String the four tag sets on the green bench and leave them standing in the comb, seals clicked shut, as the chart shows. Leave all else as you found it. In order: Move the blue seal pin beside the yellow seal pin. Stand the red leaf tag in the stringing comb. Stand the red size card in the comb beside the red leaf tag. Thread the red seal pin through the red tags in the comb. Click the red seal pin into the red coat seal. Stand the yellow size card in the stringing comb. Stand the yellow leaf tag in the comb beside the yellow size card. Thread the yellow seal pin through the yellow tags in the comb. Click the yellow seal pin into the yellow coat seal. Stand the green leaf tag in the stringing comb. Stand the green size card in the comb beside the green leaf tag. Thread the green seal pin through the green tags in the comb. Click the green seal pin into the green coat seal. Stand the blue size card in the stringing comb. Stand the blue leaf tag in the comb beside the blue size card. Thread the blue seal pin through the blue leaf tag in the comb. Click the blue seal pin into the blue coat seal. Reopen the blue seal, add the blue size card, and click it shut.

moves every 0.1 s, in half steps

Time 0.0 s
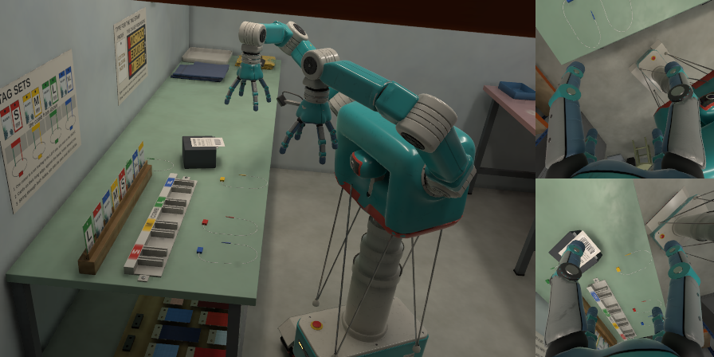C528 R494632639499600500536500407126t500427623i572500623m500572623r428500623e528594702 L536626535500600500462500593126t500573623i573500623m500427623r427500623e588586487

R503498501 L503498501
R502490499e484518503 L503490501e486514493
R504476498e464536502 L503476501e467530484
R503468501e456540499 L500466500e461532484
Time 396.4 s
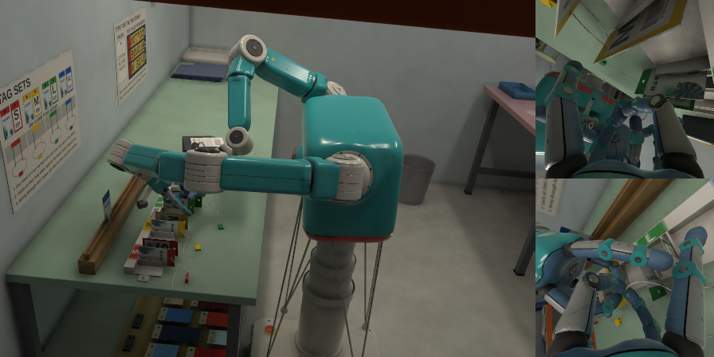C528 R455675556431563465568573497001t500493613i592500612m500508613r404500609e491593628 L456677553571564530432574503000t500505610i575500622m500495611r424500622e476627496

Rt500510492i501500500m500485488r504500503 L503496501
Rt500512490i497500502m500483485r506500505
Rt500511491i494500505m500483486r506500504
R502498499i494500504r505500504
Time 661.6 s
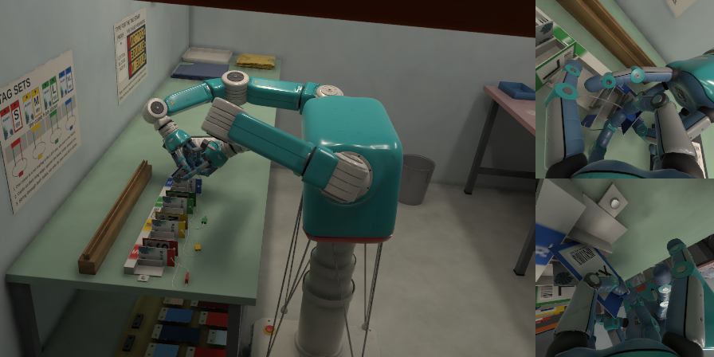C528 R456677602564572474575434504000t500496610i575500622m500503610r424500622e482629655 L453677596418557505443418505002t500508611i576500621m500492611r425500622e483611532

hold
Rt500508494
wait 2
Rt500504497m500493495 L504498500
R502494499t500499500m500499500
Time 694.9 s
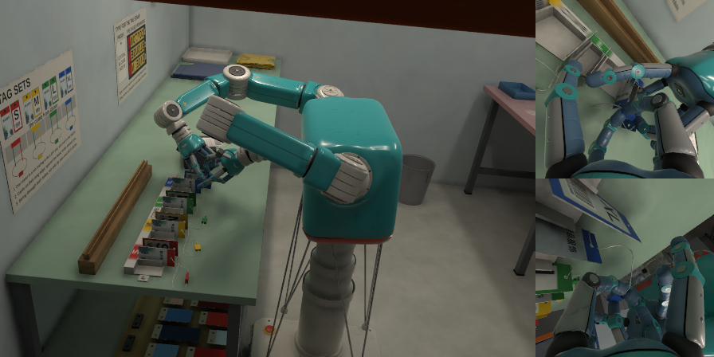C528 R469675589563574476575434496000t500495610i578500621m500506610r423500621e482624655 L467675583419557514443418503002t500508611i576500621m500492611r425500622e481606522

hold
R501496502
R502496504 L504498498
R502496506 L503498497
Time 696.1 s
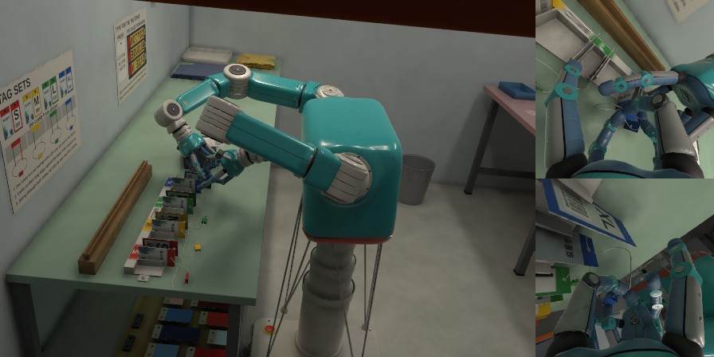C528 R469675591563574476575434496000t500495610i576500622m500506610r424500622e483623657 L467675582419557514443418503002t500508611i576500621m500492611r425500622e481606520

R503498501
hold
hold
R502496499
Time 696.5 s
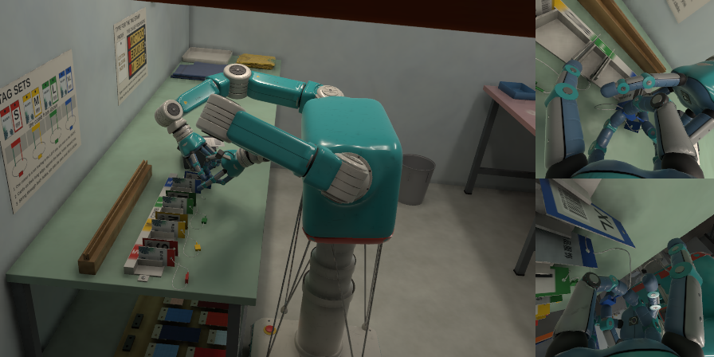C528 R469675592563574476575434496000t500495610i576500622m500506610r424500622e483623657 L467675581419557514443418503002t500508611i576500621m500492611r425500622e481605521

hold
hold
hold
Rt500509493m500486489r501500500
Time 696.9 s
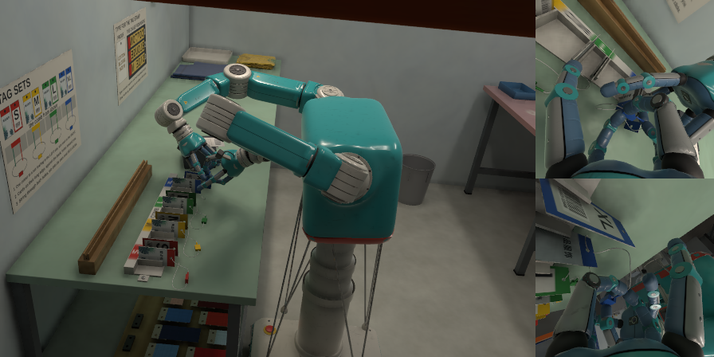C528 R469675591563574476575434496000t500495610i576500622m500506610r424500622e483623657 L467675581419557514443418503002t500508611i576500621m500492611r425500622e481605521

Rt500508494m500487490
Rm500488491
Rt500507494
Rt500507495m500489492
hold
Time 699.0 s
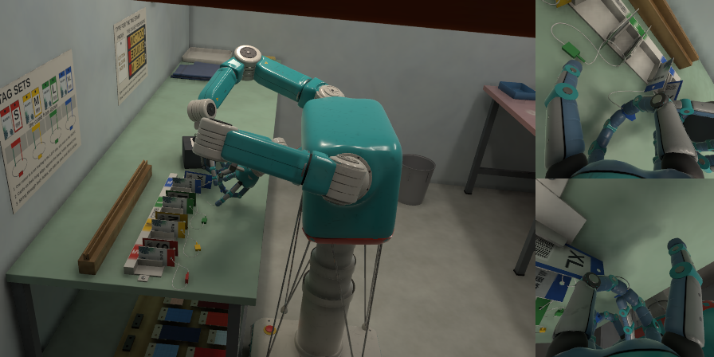C528 R475684605529595489595470495000t500494611i576500622m500506610r425500622e490611672 L479686578427568505432426503002t500508611i576500621m500492611r424500622e478620523

R493518520505498517500 L509510496e497524499
R489514509505498511500
R487516505503498507500
R484514503502500506500
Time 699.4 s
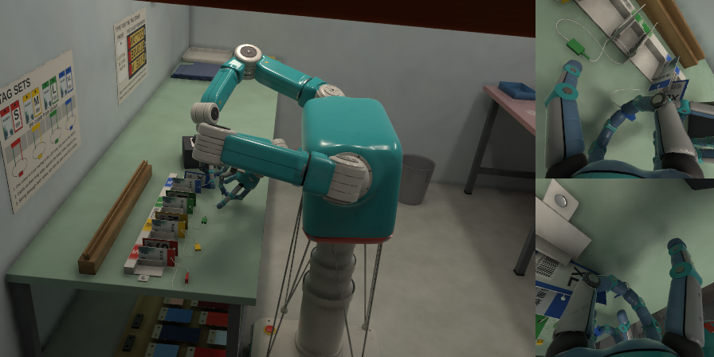C528 R472689608519598493598481496000t500494611i576500622m500506610r425500622e490610673 L480688577428569504431428503002t500508611i576500621m500492611r424500622e478623523

R487512501502500504500
R491508499502500504500
R496504500
hold
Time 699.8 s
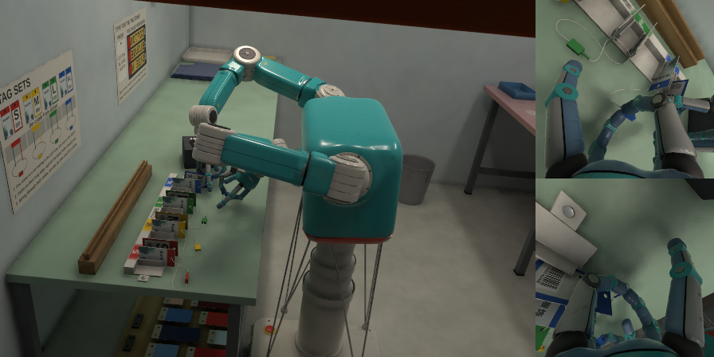C528 R470691608517598494598483495000t500494611i576500622m500506610r425500622e489611672 L480688577428569504431428503002t500508611i576500621m500492611r424500622e478623523

hold
hold
hold
hold
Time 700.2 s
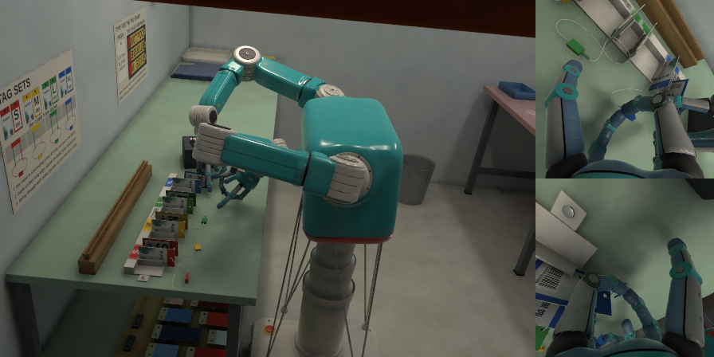C528 R470691608517598494598483495000t500494611i576500622m500506610r425500622e489612672 L480688577428569504431428503002t500508611i576500621m500492611r424500622e478623523

hold
hold
hold
hold
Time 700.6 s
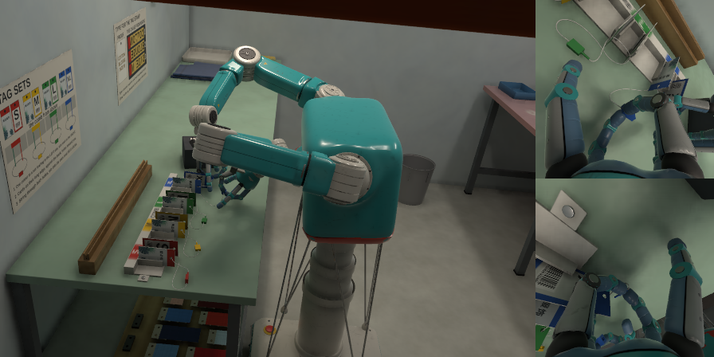C528 R470691608517598494598483495000t500494611i576500622m500506610r425500622e489612672 L480688577428569504431428503002t500508611i576500621m500492611r424500622e478623523

hold
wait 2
R500496500
R497498499
R492498497
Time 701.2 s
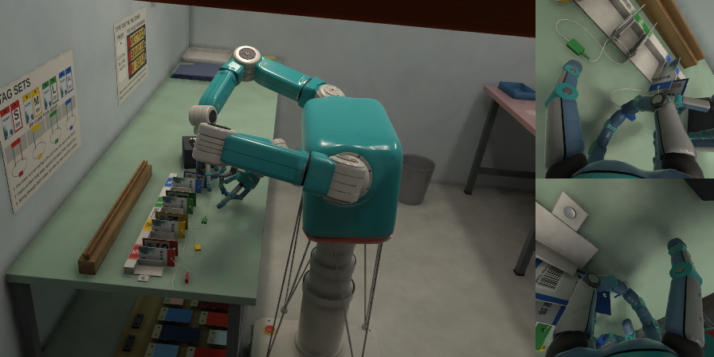C528 R469691608517598494598483495000t500494611i576500622m500506610r425500622e489612672 L480688577428569504431428503002t500508611i576500621m500492611r424500622e478623523

R490498498
R490498498
R495500498
R498498496
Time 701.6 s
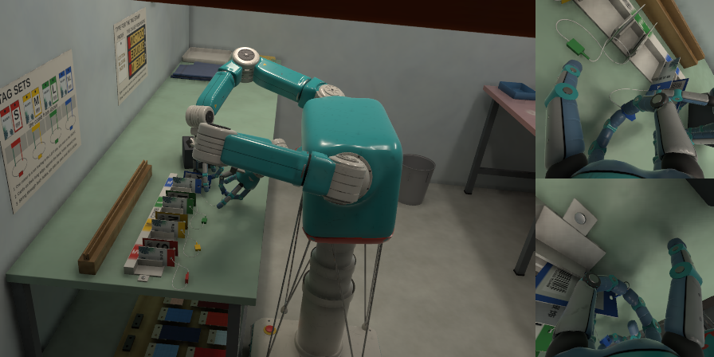C528 R467691607517598494598482495000t500494611i576500622m500506610r425500622e489612670 L480688577428569504431428503002t500508611i576500621m500492611r424500622e478623523

R501498493
R502498490
R501498491
R501498491
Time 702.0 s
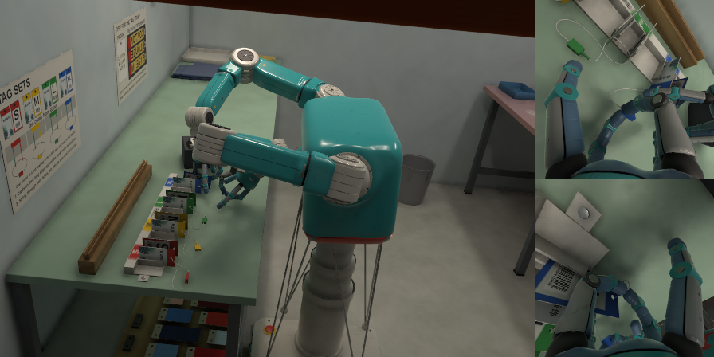C528 R467691605517598494598483495000t500494611i576500622m500506610r425500622e488613669 L480688577428569504431428503002t500508611i576500621m500492611r424500622e478623523

R501498493
hold
hold
hold
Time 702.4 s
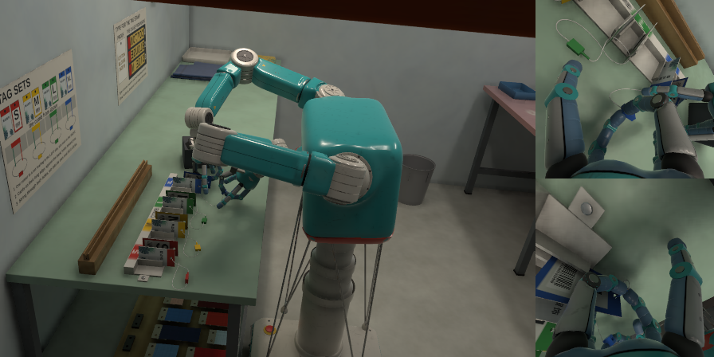C528 R467691604517598494598483495000t500494611i576500622m500506610r425500622e488613668 L480688577428569504431428503002t500508611i576500621m500492611r424500622e478623523

hold
hold
hold
hold
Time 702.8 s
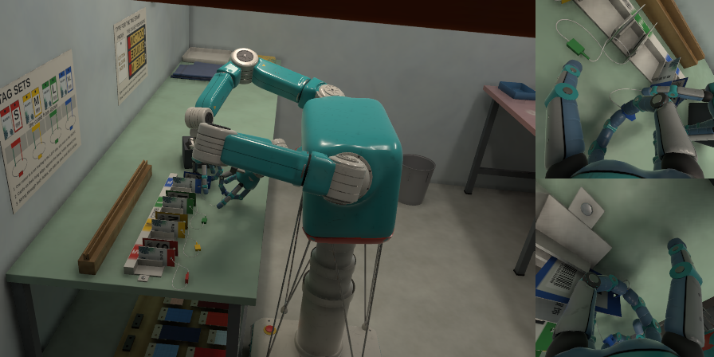C528 R467691604517598494598483495000t500494611i576500622m500506610r425500622e488613668 L480688577428569504431428503002t500508611i576500621m500492611r424500622e478623523

hold
Rt500508494m500488491
R500498500t500508493m500487490
R499500498
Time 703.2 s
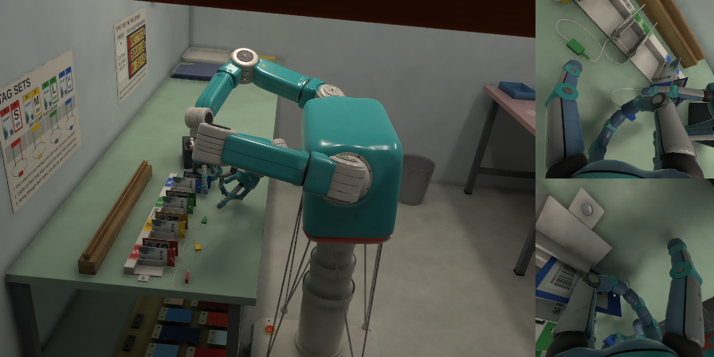C528 R467691604517598494598483495000t500495611i576500622m500506610r425500622e488613668 L480688577428569504431428503002t500508611i576500621m500492611r424500622e478623523

R500500496
R501498493
R501498493
R501498493
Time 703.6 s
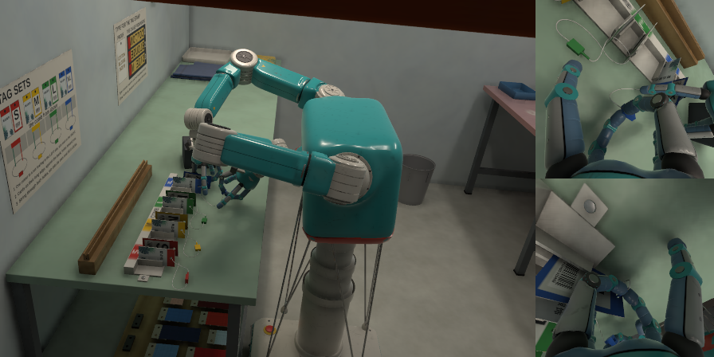C528 R467692603517598494598483495000t500495610i576500622m500506610r425500622e487613667 L480688577428569504431428503002t500508611i576500621m500492611r424500622e478623523

R502498495
R502498495
R502498495
R502498499
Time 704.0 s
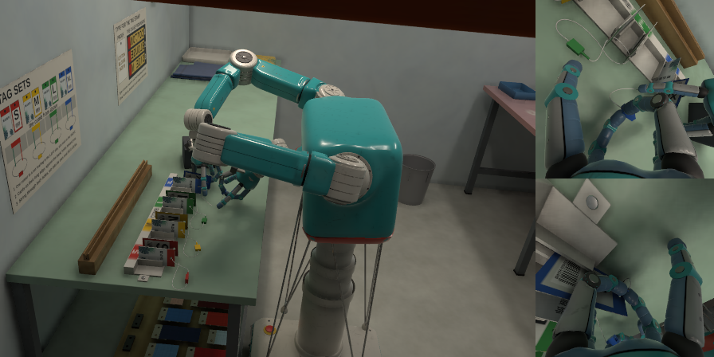C528 R467692603517598494598483495000t500495610i576500622m500506610r425500622e487613666 L480688577428569504431428503002t500508611i576500621m500492611r424500622e478623523

hold
hold
hold
hold
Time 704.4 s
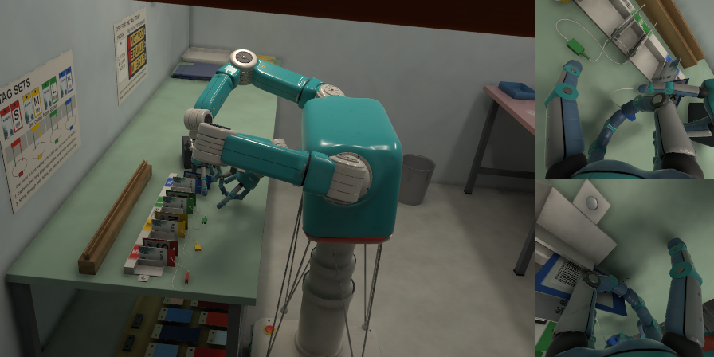C528 R467692603517598494598483495000t500495610i576500622m500506610r425500622e487613667 L480688577428569504431428503002t500508611i576500621m500492611r424500622e478623523

hold
hold
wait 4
R502496499
hold
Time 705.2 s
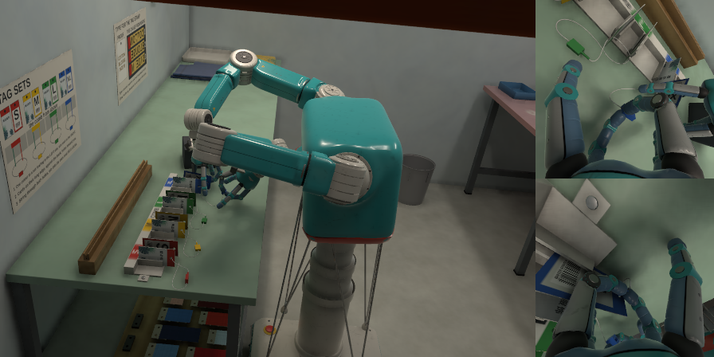C528 R467692603517598494598483495000t500495610i576500622m500506610r425500622e487613667 L480688577428569504431428503002t500508611i576500621m500492611r424500622e478623523

R501496497
R503494497
hold
hold
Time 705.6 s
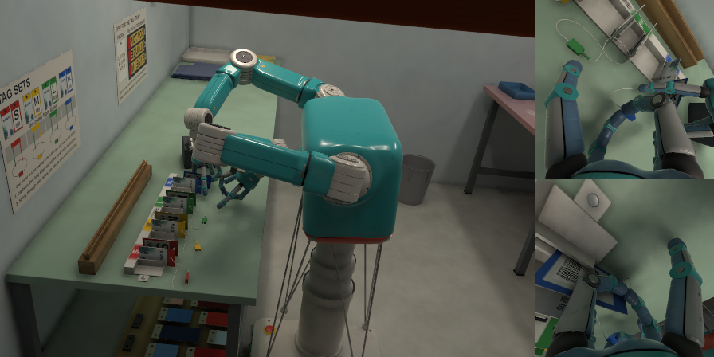C528 R467691602517598494598483495000t500495610i576500622m500506610r425500622e487613666 L480688577428569504431428503002t500508611i576500621m500492611r424500622e478623523

hold
hold
hold
hold
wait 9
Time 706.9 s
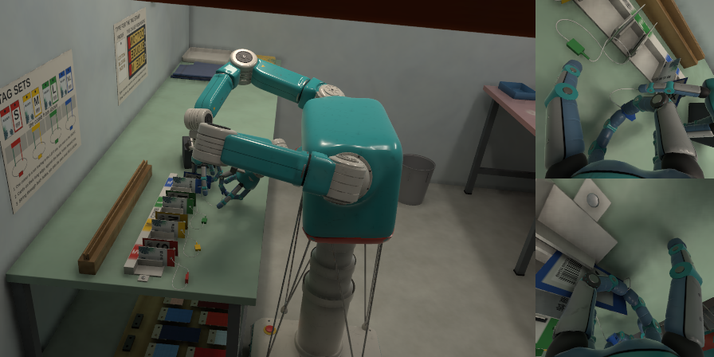C528 R467691602517598494598483495000t500495610i576500622m500506610r425500622e487613666 L480688577428569504431428503002t500508611i576500621m500492611r424500622e478623523

hold
hold
hold
hold
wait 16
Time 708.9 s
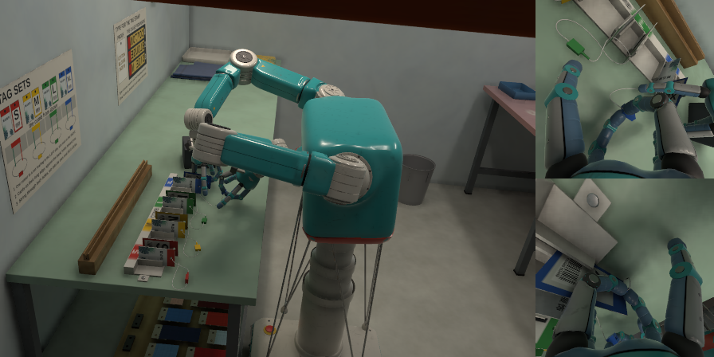C528 R467691602517598494598483495000t500495610i576500622m500506610r425500622e487613666 L480688577428569504431428503002t500508611i576500621m500492611r424500622e478623523

hold
hold
hold
hold
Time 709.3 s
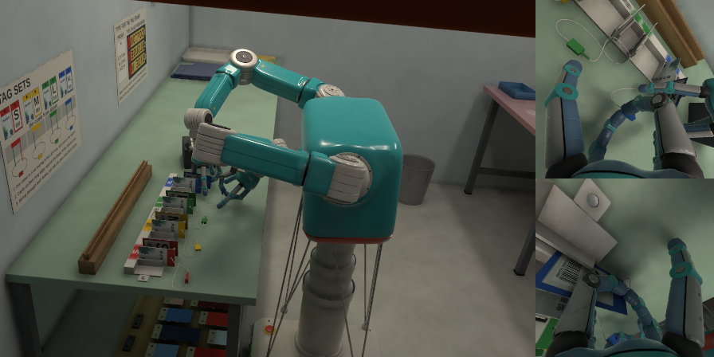C528 R467691602517598494598483495000t500495610i576500622m500506610r425500622e487613666 L480688577428569504431428503002t500508611i576500621m500492611r424500622e478623523

hold
hold
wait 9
R500492500
R499488498
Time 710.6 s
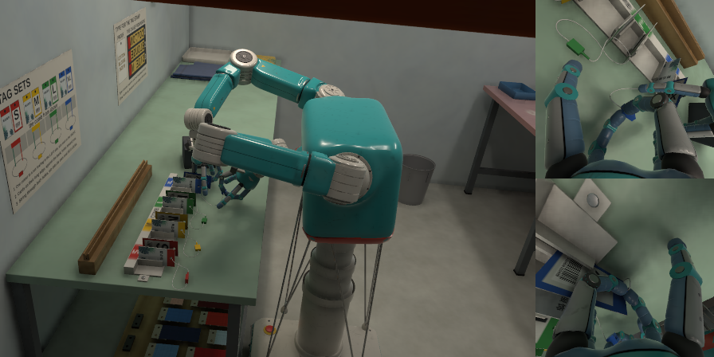C528 R467691602517598494598482495000t500495610i576500622m500506610r425500622e487613666 L480688577428569504431428503002t500508611i576500621m500492611r424500622e478623523

R497484497498500494500
R495482498494502485500
R491478499491502478500
R489474500489502474500 L500496500
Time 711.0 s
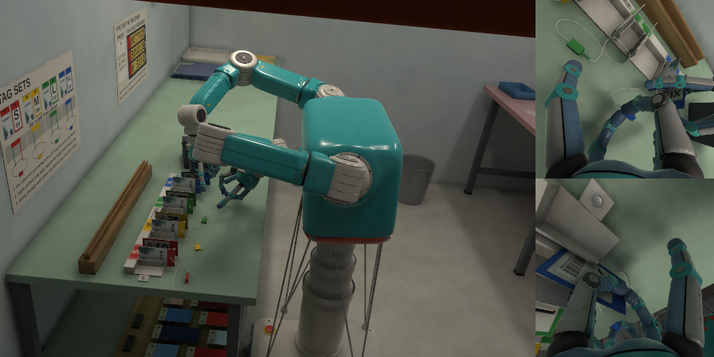C528 R465687602527596490596473495000t500495610i576500622m500506610r425500622e487615667 L480688577428569504431428503002t500508611i576500621m500492611r424500622e478623523

R487472499489502474500 L493488505
R483474501489502474500 L485480511
R483476501491504473500 L477472516
R483478501491506473500 L471466519
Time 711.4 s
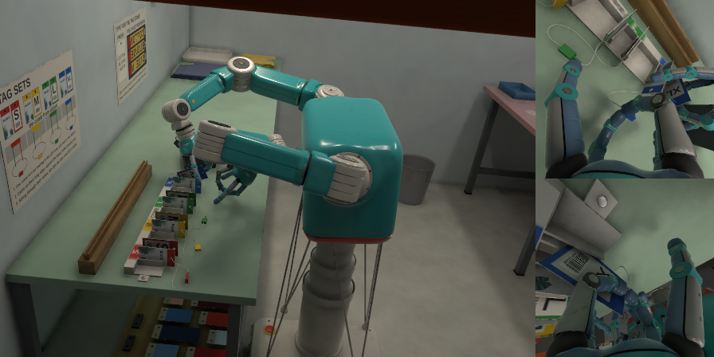C528 R462682602545587482588453496000t500495610i576500622m500506610r425500622e485620664 L477684579428569503431428503002t500508611i576500621m500492611r424500622e478620522

R478478500490506472500 L471462519
R478482500491504473500 L469464520
R482486499493504479500 L467468520501502502500
R488488498496504484500 L468470522502504506500
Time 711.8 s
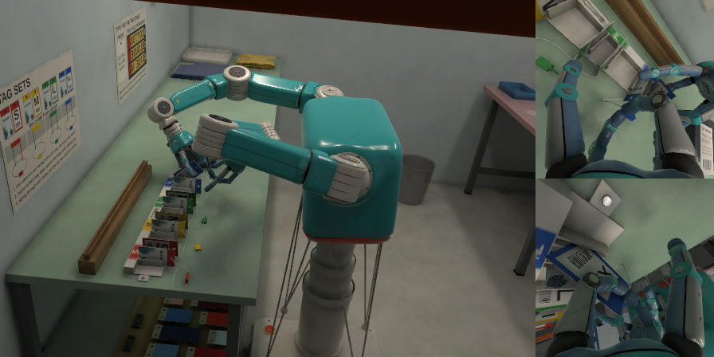C528 R458678602560575474578437497000t500495610i576500622m500506610r425500622e483626658 L469677584428569504431427503002t500508611i576500621m500492611r424500622e478616521

R496492500 L471480523503506512500
L471490523504508516500
L473496522504508516500
L473498518504508516500
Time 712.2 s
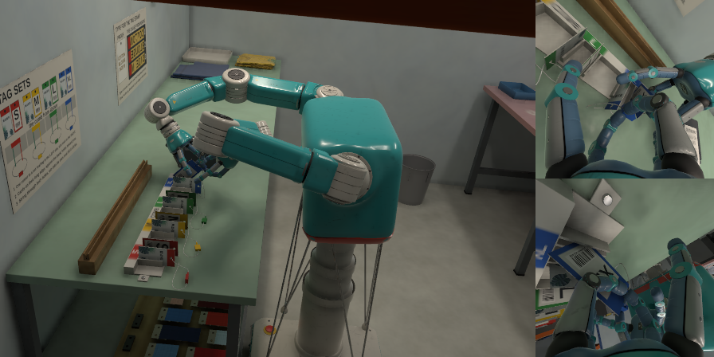C528 R457678602563573473575434497000t500495610i576500622m500506610r425500622e482627657 L462674589422561510439421505002t500508611i576500621m500492611r424500622e479616522

L479502511502506510500
L485506506502502504500e502498504
L486506504501500502500e500498500
L488506503
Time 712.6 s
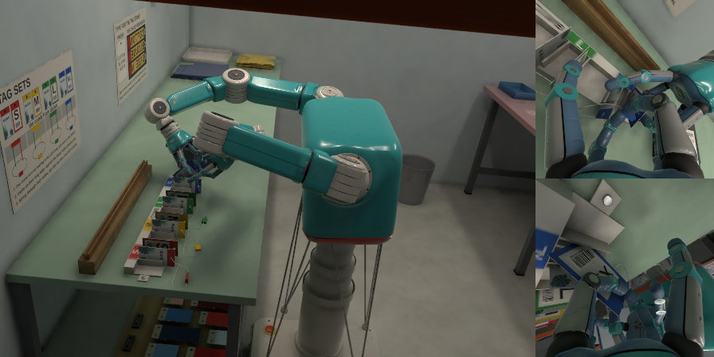C528 R457678602563573473575434497000t500495610i576500622m500506610r425500622e482627657 L458676591419557512443418505002t500508611i576500621m500492611r424500622e479616522

R500496500 L489504500
L494504500
hold
hold
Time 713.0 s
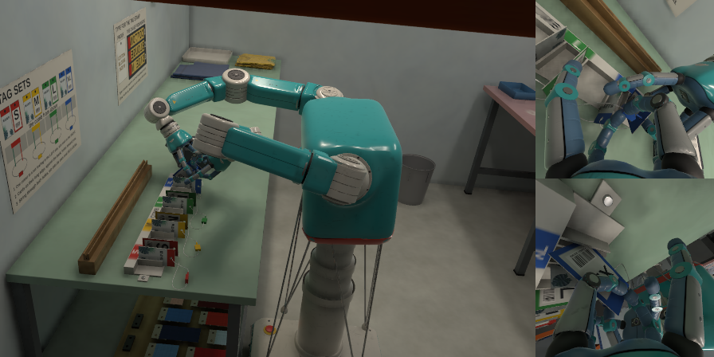C528 R457678602563573473576435497000t500495610i576500622m500506610r425500622e482627657 L456677591419557512443418505002t500508611i576500621m500492611r424500622e478617522

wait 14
Rt500510492m500484487
hold
Rm500484486
hold
hold
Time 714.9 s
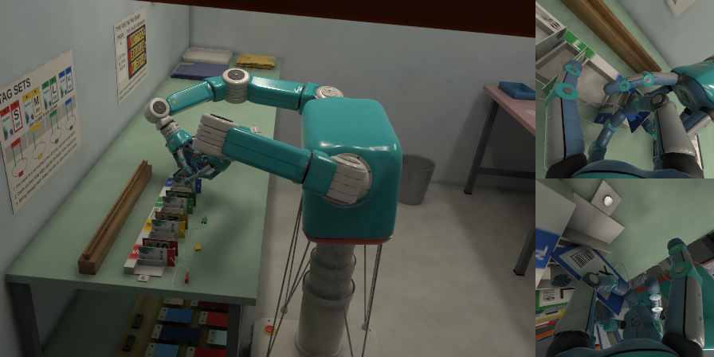C528 R457678602563573473576435497000t500495610i576500622m500506610r425500622e482627657 L456677591419557512443418505002t500508611i576500621m500492611r424500622e478617522

L496498502500498500500
L493500503498496501500
L495502504
L497502503
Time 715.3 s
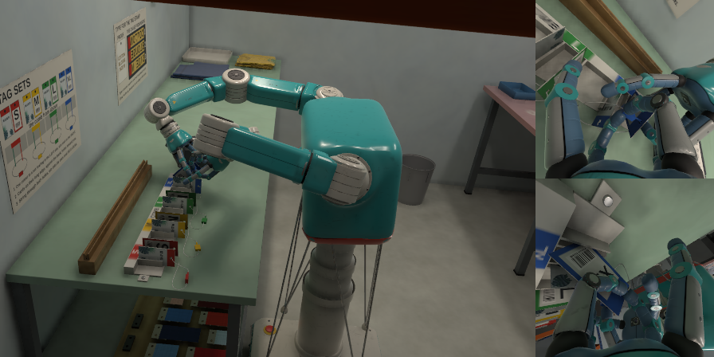C528 R457678602563573473576435497000t500495610i576500622m500506610r425500622e482627657 L455678592419557510443418505002t500508611i576500621m500492611r424500622e479617523

L500500504
hold
L502496506
L502496506
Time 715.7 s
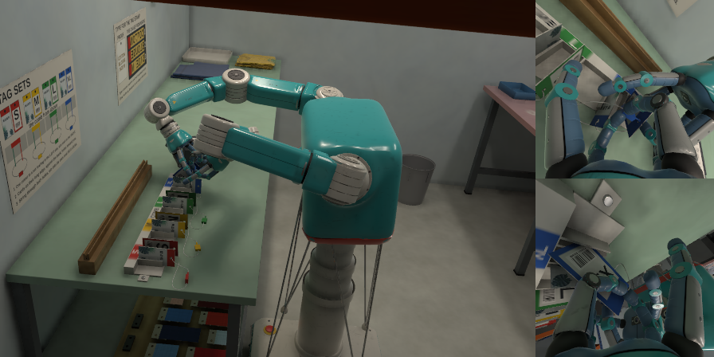C528 R457678602563573473576435497000t500495610i576500622m500506610r425500622e482627657 L454678593419557510443418505002t500508611i576500621m500492611r424500622e479618524

L502498506
L502498506
R501498497
L502496504
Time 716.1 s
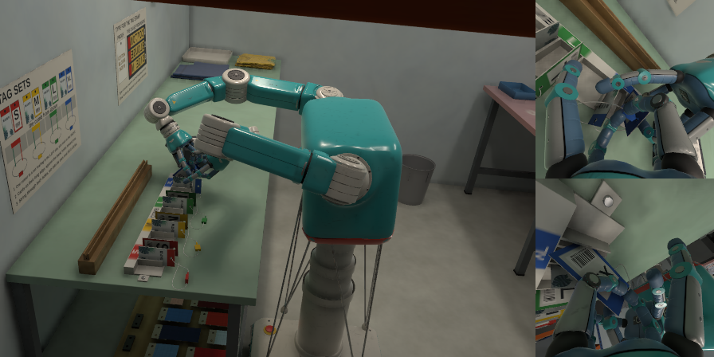C528 R457678602563573473576435497000t500495610i576500622m500506610r425500622e482627657 L454678593419557510443418505002t500508611i576500621m500492611r424500622e479618525

R503496497
hold
hold
hold
hold
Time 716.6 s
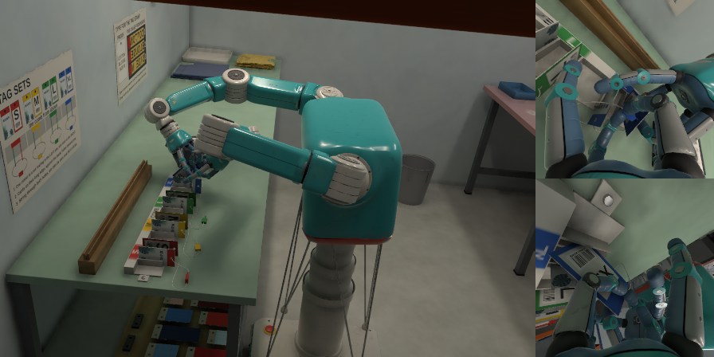C528 R457678602563573473575434497000t500495610i576500622m500506610r425500622e482627657 L454678594419557510443418505002t500508611i576500621m500492611r424500622e479618525

R502498495 L502498506
L503498507
R501496493 L503498507
R503496492 L503496507
